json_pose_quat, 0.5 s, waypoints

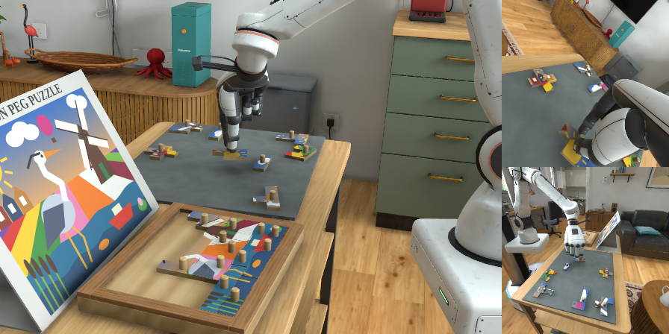R 534 -359 833, 0 0 -100, 17 -98 1, 0, tips 21 51 177, 23 80 179, 9 62 96, -14 59 85, -30 57 77. Base. Camera 555 983 1301, -5 -93 -37, -100 4 3
{"arm": {"position": [0.534, -0.359, 0.833], "rotation": [0.002, 0.996, 0.088, 0.001], "gripper": 0.000, "thumb": [0.021, 0.051, 0.177], "index": [0.023, 0.080, 0.179], "middle": [0.009, 0.062, 0.096], "ring": [-0.014, 0.059, 0.085], "little": [-0.030, 0.057, 0.077]}, "base": [0.000, 0.000, 0.000]}

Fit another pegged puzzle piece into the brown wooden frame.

{"arm": {"position": [0.564, -0.249, 0.840], "rotation": [0.001, 0.932, 0.362, 0.003], "thumb": [0.021, 0.056, 0.176], "index": [0.024, 0.075, 0.177]}}
